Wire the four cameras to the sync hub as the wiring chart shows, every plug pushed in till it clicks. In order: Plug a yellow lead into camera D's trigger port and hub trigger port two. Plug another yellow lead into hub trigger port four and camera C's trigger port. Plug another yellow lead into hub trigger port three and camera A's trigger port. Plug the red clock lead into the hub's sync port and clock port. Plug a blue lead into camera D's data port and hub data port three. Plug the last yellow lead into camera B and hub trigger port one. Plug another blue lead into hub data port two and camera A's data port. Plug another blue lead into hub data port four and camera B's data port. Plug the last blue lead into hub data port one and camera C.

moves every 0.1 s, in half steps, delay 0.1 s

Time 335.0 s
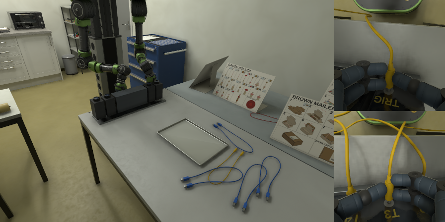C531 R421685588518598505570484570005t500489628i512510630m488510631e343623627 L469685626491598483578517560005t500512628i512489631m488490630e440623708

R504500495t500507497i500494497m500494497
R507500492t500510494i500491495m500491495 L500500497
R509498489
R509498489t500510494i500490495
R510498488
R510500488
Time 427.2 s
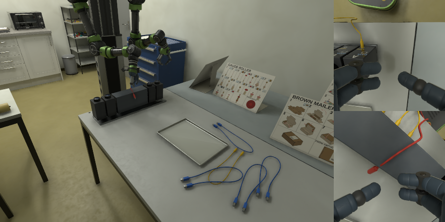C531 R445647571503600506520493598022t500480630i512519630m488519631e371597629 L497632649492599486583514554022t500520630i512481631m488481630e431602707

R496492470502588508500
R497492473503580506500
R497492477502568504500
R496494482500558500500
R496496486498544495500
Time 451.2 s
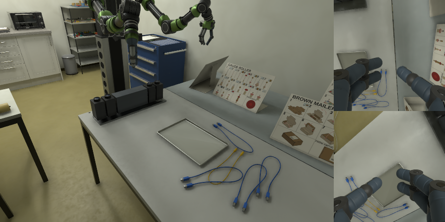C531 R459576475500600500486500599021t500480645i512519647m488519647e413546564 L567576602491599487586514548022t500520646i512481646m488481647e503559656

R501498504 B495451512
B496459510
B497470507
B498482504
B500493501
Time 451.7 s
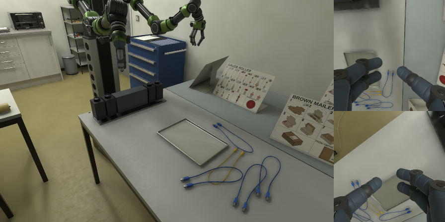C531 R449576462500600500482500598021t500480645i512519647m488519647e400546550 L551575594492599487584514552022t500520646i512481646m488481647e486559646

B504499500
B511500500
B517497501
B523495500
B529494500
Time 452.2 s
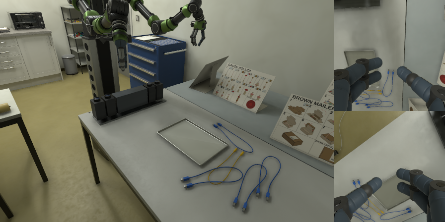C531 R452575460500600500482500598021t500480645i512519647m488519647e401545545 L554576592491599486584515552022t500520646i512481646m488481647e487558642

B535493500
B539492500
B542491500
B544491501
B546491501
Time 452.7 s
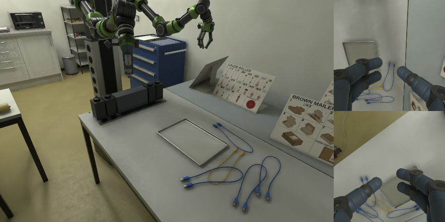C531 R462576443500600500482500598021t500480645i512519647m488519647e412545529 L564576575491599487584514552022t500520646i512481646m488481647e498559626

B548491500
B549490500
B548490500
L499498501 B546490500
B543491500
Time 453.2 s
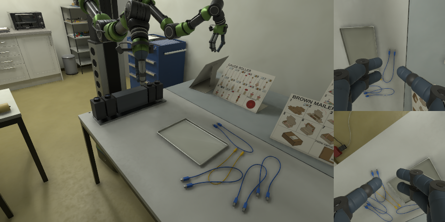C531 R477576422500600500481500598021t500480645i512519647m488519647e427545508 L579576554491599487584514552022t500520646i512481646m488481647e513559605

B539492501
B535493501
B531494500
B525495500
B519496500
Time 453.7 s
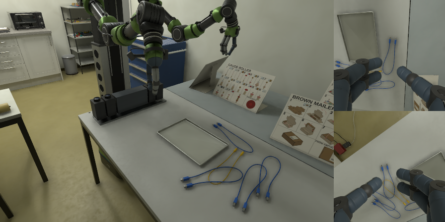C531 R489576405500600500481500598021t500480645i512519647m488519647e439546491 L591576537491599487584514552022t500520646i512481646m488481647e524559588

B513497500
B507499500
B505502507
B510506523
B517511538
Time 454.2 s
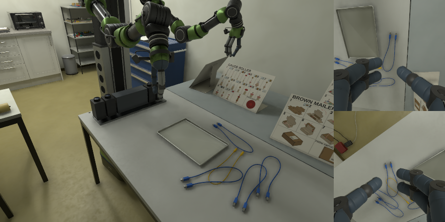C531 R493576399500600500481500598021t500480645i512519647m488519647e444546486 L595576532491599487584514552022t500520646i512481646m488481647e529559584

B520513544
B517511537
B510506521
hold
hold
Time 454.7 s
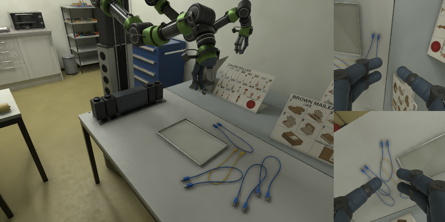C531 R533577410499600500469500595021t500480645i512519647m488519647e469545489 L616578555492599485576515563022t500520646i512481646m488481647e541559596

hold
hold
hold
hold
hold
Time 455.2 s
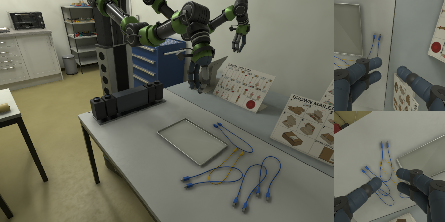C531 R528576410501600500469500595021t500480645i512519647m488519647e468545489 L612575554494599486577514563022t500520646i512481646m488481647e540558596

hold
hold
hold
hold
hold
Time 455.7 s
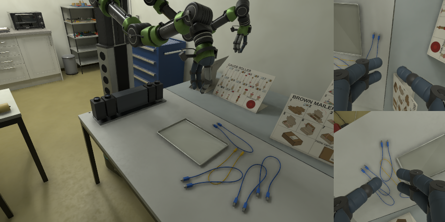C531 R529576410500600500469500595021t500480645i512519647m488519647e468546489 L613575554493599485577514563022t500520646i512481646m488481647e541559596

hold
R501502504 L500504503
R498508504e502504499 L498508504e502506499
R495516504e503514498 L495516504e503516498
R495526504e503522498 L497524502e503524498
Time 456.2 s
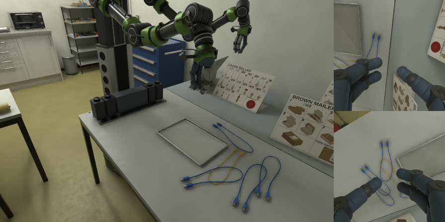C531 R530577410500600500469500595021t500480645i512519647m488519647e468546489 L613576554493599485577515563022t500520646i512481646m488481647e540559596

R497532502e503528498 L498532501e503530498
R500540503e503534498 L500542503e503538498
R500548503e503542498 L500550503e502546499
R498556504e502548499 L498558504e502550499
R497562502e500550500 L497562502e500552500
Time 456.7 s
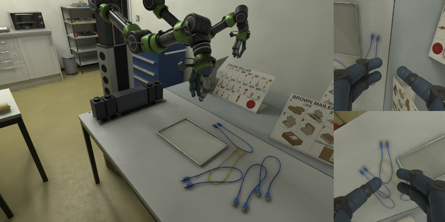C531 R529585410500600500469500595021t500480645i512519647m488519647e468554489 L613585554493599486577514563022t500520646i512481646m488481647e541568596

R497558502e502548499 L497558502e500550500
R497554502e502546499 L498554501e502548499
R498548504e503544498 L498550501e503546498
R498548504e503544498 L500550503e503546498
R500548503e503542498 L498548504e503546498
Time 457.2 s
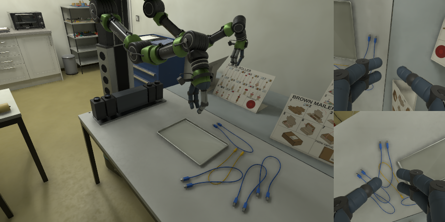C531 R529597410500600500469500595021t500480645i512519647m488519647e468567489 L613596554493599486577514563022t500520646i512481646m488481647e540580596

R498550501e503542498 L498550504e502546499
R498548501e503542498 L497548502e502546499
R497548502e503544498 L498550501e502546499
R498546504e503544498 L498548501e503546498
R498550504e502546499 L498550501e503546498
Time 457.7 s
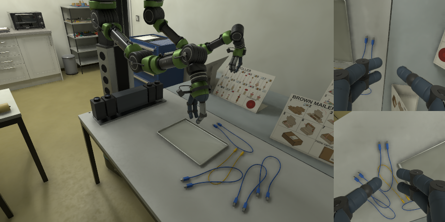C531 R529609410500600500469500595021t500480645i512519647m488519647e468578489 L613609554493599485577514563022t500520646i512481646m488481647e540591596

R498550504e503544498 L500550503e502546499
R497548502e503542498 L500548503e502546499
R498546501e503542498 L498548504e502546499
R498548501e503544498 L497550502e502548499
R500548503e503546498 L497550502e502548499
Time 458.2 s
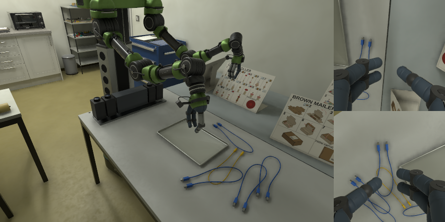C531 R529621410500600500469500595021t500480645i512519647m488519647e468589489 L613620554493599486577514563022t500520646i512481646m488481647e540602596

R498552504e502546499 L498552501e502548499
R498546504e502544499 L498546501e503544498
R497548502e502544499 L500548503e502544499
R497546502e503542498 L500546503e503544498
R498546501e503542498 L500548503e503546498
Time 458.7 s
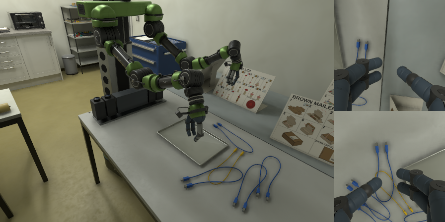C531 R529632410500600500469500595021t500480645i512519647m488519647e468600489 L613631554493599486577514563022t500520646i512481646m488481647e540613596

R500552503e503546498 L498552501e502548499
R500550503e503546498 L498550501e502548499
R498550504e502546499 L498550501e502548499
R497546502e502544499 L498548501e502546499
R497546502e502544499 L497548502e502546499
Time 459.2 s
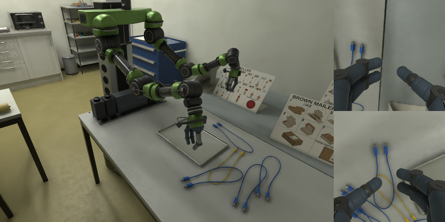C531 R529642410500600500469500595021t500480645i512519647m488519647e468612489 L613642554493599486577514563022t500520646i512481646m488481647e540625596

R498546501e503542498 L497546502e502546499
R498548501e503544498 L500548503e502546499
R500548503e503544498 L500548503e502546499
R498550504e502546499 L500550503e502546499
R498548504e502544499 L498548501e502546499
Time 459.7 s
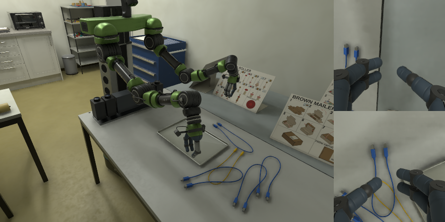C531 R529654410500600500469500595021t500480645i512519647m488519647e468623489 L613654554493599486577514563022t500520646i512481646m488481647e540636596

R497546502e502544499 L498546501e502546499
R498544501e503542498 L498546501e503546498
R498542501e503542498 L498544501e503546498
R498536501e503540498 L498538501e505542496
R498530501e503532498 L498530501e503534498
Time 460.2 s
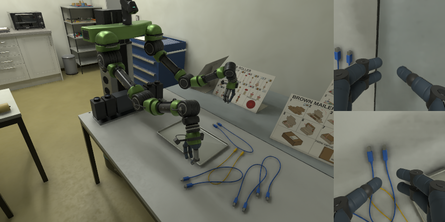C531 R529665410500600500469500595021t500480645i512519647m488519647e468634489 L613665554493599485577514563022t500520646i512481646m488481647e540647596

R500520503e503520498 L500520503e503522498
R498512504 L498512504
L498506504
R497502502
hold
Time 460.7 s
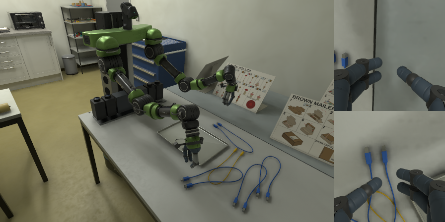C531 R529669410500600500469500595021t500480645i512519647m488519647e468639489 L613669554493599485577514563022t500520646i512481646m488481647e541652596

hold
hold
hold
R497510492
R496526481500502500500
R494544475
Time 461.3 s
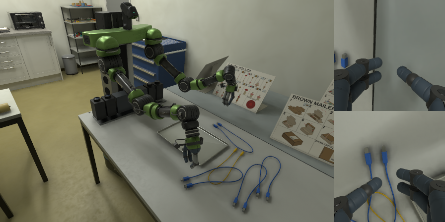C531 R529670410500600500469500595021t500480645i512519647m488519647e468639489 L613669555493599486577514563022t500520646i512481646m488481647e541652596

R492554476
R494554485
R496544495
R497528502
hold
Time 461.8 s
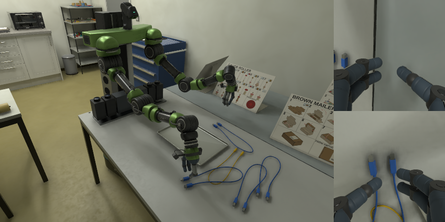C531 R528681405500600501470499595021t500480645i512519647m488519647e467638487 L613669554493599486577514563022t500520646i512481646m488481647e541652596

hold
hold
R495510504
R493522508
R490534510
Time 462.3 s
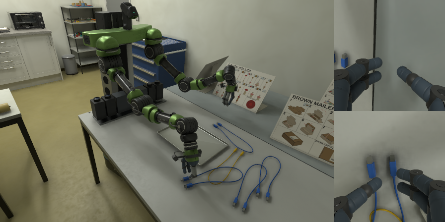C531 R528683405500600500470500595021t500480645i512519647m488519647e467639487 L613669555493599486577514563022t500520646i512481646m488481647e541652596

R491536512498498501500
R494532509
R498524507
R498512504
hold
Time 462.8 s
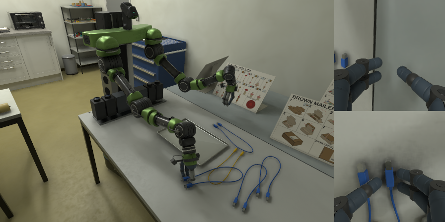C531 R527690406499600500469500595021t500480645i512519647m488519647e466644489 L613669554493599486577514563022t500520646i512481646m488481647e541652596

hold
hold
R497504502502500499500t500504500i500495500m500495500
hold
R498506504t500504500i500495500
Rt500504500i500495500m500495500
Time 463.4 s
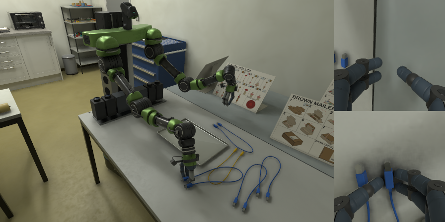C531 R527691407500600500469500595015t500483645i512515647m488515647e465644489 L613669555493599485577514563022t500520646i512481646m488481647e541652596

Rt500504500i500495500m500495500
Rt500504500i500495500m500495500
Rt500499500i500499500m500499500
R497506502t500504499i500498499m500497499
Rt500508496i500495497m500495497
Rt500511496i500493497m500493497
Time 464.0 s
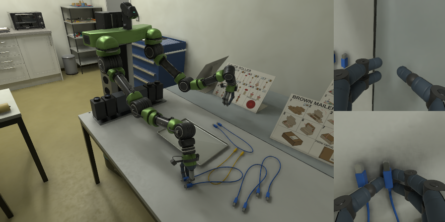C531 R527691407500600500469500595009t500485645i512512647m488511647e465644489 L613669555493599485577514563022t500520646i512481646m488481647e541652596

R497502502t500510496m500493497 L498494501
R497494502e502488499 L498488501e502488499
R497484502e502478499 L498480501e502478499
R497470502t500507498i500494498m500494498e502466499 L498470501e502468499
R497458502t500505498i500495498m500495498e502456499 L498462501e502458499
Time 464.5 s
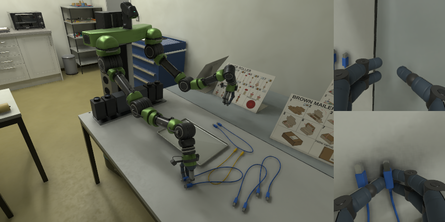C531 R527691407500600500469500595007t500487644i512511646m488511646e465643489 L613668554493599486577514563022t500520646i512481646m488481647e541651596

R498452504e502448499 L498454501e502452499
R500444503t500506498e503444498 L498446501e502446499
R500438503e503442498 L498438501e503442498
R498438501e503442498 L500440503e503444498
R497444502e503444498 L500446503e503446498
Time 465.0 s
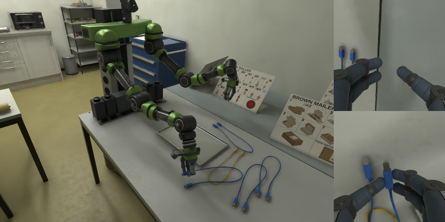C531 R527680407500600500469500595007t500487645i512511646m488511646e465633489 L613657554493599485577514563022t500520646i512481646m488481647e541641596

R497450502e503446498 L500452503e502448499
R500450503e502446499 L498452501e502448499
R500452503e502446499 L498452501e502450499
R500452503e502446499 L497454502e500450500
R497450502e502444499 L497450502e502448499
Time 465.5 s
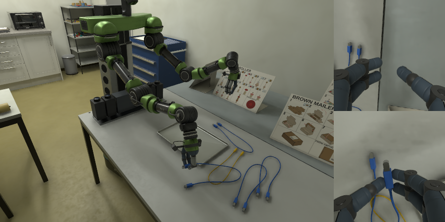C531 R527669407500600500469500595007t500487645i512511646m488511646e465623489 L613646554493599486577514563022t500520646i512481646m488481647e541630596

R497446502e502444499 L500448503e502446499
R497448502e503444498 L500448503e502446499
R498450504e503444498 L500450503e502448499
R500450503e503444498 L498452501e502448499
R500450503e503446498 L498452501e502448499
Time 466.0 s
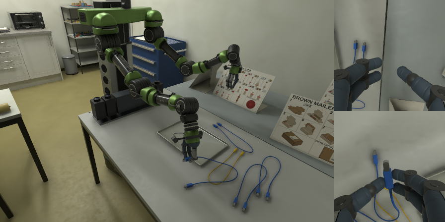C531 R527658407500600500469500595007t500487645i512511646m488511646e465612489 L613635554493599486577514563022t500520646i512481646m488481647e541619596

R498454501e503446498 L498454501e502450499
R497454502e502448499 L497454502e502450499
R497452502e502446499 L497452502e502450499
R498448504e502446499 L498452504e502448499
R498448504e503444498 L500450503e502448499
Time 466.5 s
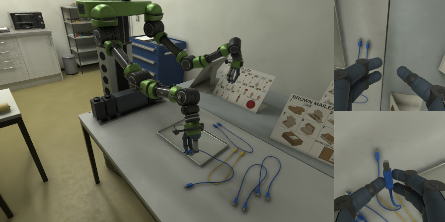C531 R527648407500600500469500595007t500487645i512511646m488511646e465602489 L613625554493599486577514563022t500520646i512481646m488481647e541609596

R498450504e503444498 L500452503e502448499
R498448501e503444498 L498448501e503446498
R498452501e503446498 L498452501e502450499
R498452501e503448498 L498452501e502450499
R498454504e502448499 L498454504e502452499
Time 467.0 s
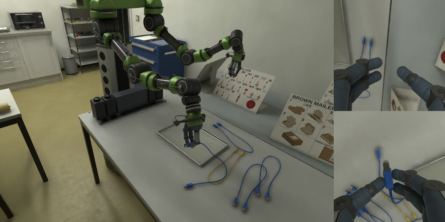C531 R527637407500600500469500595007t500487645i512511646m488511646e465591489 L613614554493599485577514563022t500520646i512481646m488481647e541598596

R498452504e502446499 L498454504e502450499
R498450504e502444499 L498452504e502448499
R498448504e503444498 L498450501e502446499
R497448502e503444498 L498450501e502446499
R497450502e503444498 L498452501e502448499
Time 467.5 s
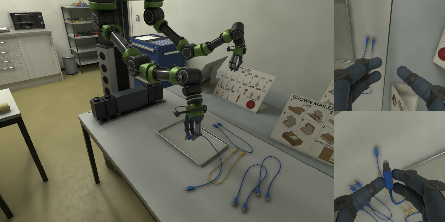C531 R527627407500600500469500595007t500487645i512511646m488511646e465581489 L613604554493599486577514563022t500520646i512481646m488481647e541588596

R497452502e503444498 L500454503e502448499
R498452504e503444498 L498452504e502448499
R498450504e503442498 L498450504e502446499
R498448504e503440498 L497448502e502444499
R498446504e503440498 L498448501e502444499
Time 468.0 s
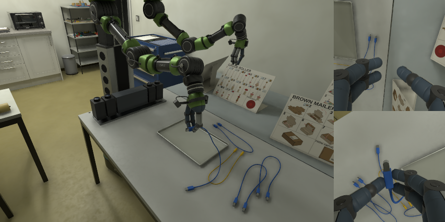C531 R527617407500600500469500595007t500487645i512511646m488511646e465571489 L613594554493599486577514563022t500520646i512481646m488481647e541578596

R497450502e503442498 L498450501e502446499
R497456502e503444498 L500458503e502450499
R498464501e503448498 L498466504e500456500
R500472503e503460498 L498476504e500466500
R498482504e503474498 L497484502e502478499
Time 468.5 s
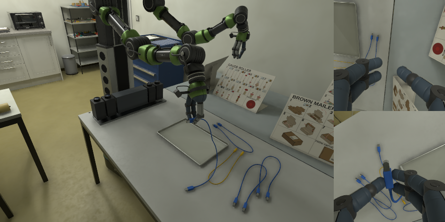C531 R527607407500600500469500595007t500487645i512511646m488511646e465560489 L613585554493599486577514563022t500520646i512481646m488481647e541567596

R498490504
L498494501
hold
hold
hold
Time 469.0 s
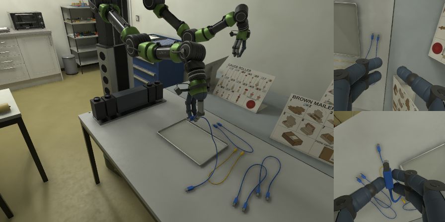C531 R527605407500600500469500595007t500487645i512511646m488511646e465558489 L613582554493599486577514563022t500520646i512481646m488481647e541565596

hold
B492500494
B478498484
B462497474
B452497468
B450497466
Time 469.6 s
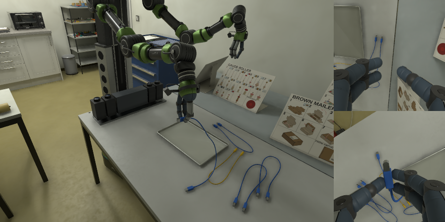C531 R513606406499600501473499596007t500487645i512511646m488511646e453558493 L605584550492599486579515559022t500520646i512481646m488481647e533566596

B456497469
B468498478
B485499489
hold
hold
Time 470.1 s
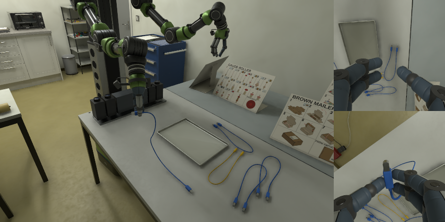C531 R474604412501600500482500598007t500487645i512511646m488511646e426556501 L579581547492599486584514552022t500520646i512481646m488481647e515565597

hold
hold
hold
hold
hold
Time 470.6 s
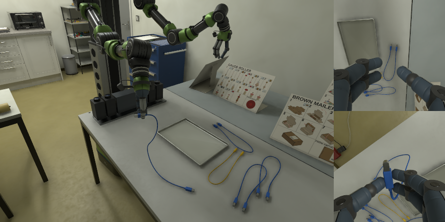C531 R476605411500600500482500598007t500487645i512511646m488511646e426558501 L581582545491599487584514552022t500520646i512481646m488481647e515566597

R504502501500500500500
hold
R501498501
hold
R494494506
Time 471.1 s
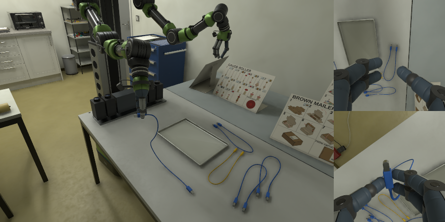C531 R477605411500600500482500598007t500487645i512511646m488511646e426558501 L582582545491599487584515552022t500520646i512481646m488481647e515565597

hold
hold
R500500503
Ri500496499m500494498
R499494504 L500502503500498500500
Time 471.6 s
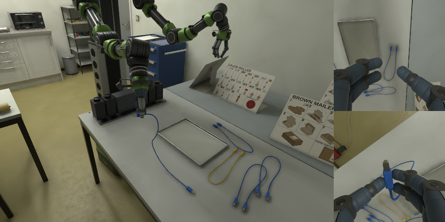C531 R476605411500600500482500598007t500487645i512511646m488511646e426558501 L581582546491599487584514552022t500520646i512481646m488481647e515565597

R494482511497500497500 L496506504500490500500
R493470518496502496500 L490516510496480496500
R493458524 L476528515488468484500
R494446525500504497500 L461540523478458474500
R494432528503504500500 L446556533465446467500
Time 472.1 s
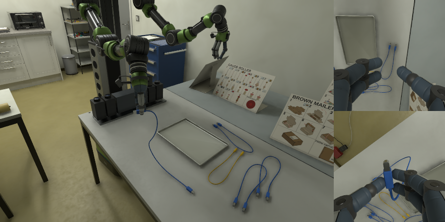C531 R475601413502600499483502598007t500487645i512511646m488511646e425562503 L580585546496599483579513560022t500520646i512481646m488481647e513569598

R494422531504506499500 L436566540457436467500
R494416534500504494500 L431576541451430472500
R496414540495502489500 L431578541447428479500
R495420552490498479500 L437576538442430492500
R493426571489494469500t500507497i500494498m500493497 L441572537439430500500
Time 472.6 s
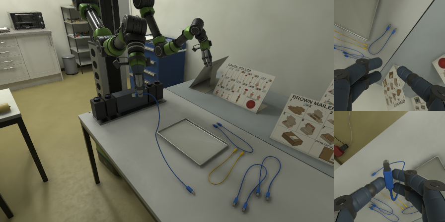C531 R474585419506600498486503599007t500487645i512511646m488511646e425564504 L568599553532586460547523585022t500520646i512481646m488481647e492594614

R483436589494486462500t500508497m500492497 L447566534438432510500
R476442601502480459500t500509496i500493497 L451560530437432519500
R475446610512472463500 L456554526440432527500
R484446619516466468500 L460548525443432533500
R499448632513460473500m500491497 L463546522448430539500
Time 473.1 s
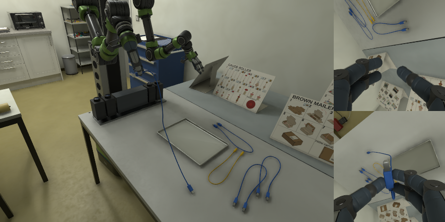C531 R472570438532595497477511597007t500487644i512511646m488511646e417577511 L556613560552567446498564577022t500520646i512481646m488481647e475605632

R509450647506456475500 L466544522453430543500
R514454670498452474500 L466542522457430547500
R511460687491450473500 L466542522461430549500
R506466697491446470500 L466542522467430552500
R504472694495442472500 L463542522472428555500
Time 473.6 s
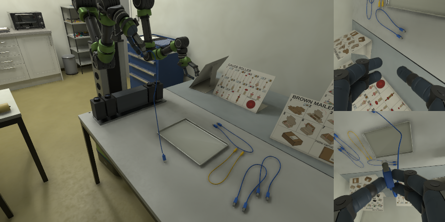C531 R474560471549587512450516585006t500488644i512511646m488511647e413586520 L548623564558566453443575535022t500520646i512481646m488481647e469607640

R504480683502438473500 L463544522481428558500
R508486670507436479500 L460548522488428559500
R516492654512438483500 L460554522498428561500
R523496645512440489500 L456556523505430559500
R527498635511448492500 L454560525515434558500
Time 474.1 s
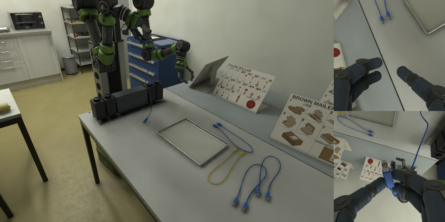C531 R476555511554577535422529556006t500488644i512511646m488511647e410595532 L540634569547584473412544483022t500520646i512481646m488481647e468608642

R529498625509454494500 L453560526520438553500
R524498611504464496500 L456556526527444546500
R518496597501470496500 L460550522526452536500
R515496585500476497500 L466542519519460526500
R516496577501480499500t500506498i500495498m500494497 L473532515512466516500
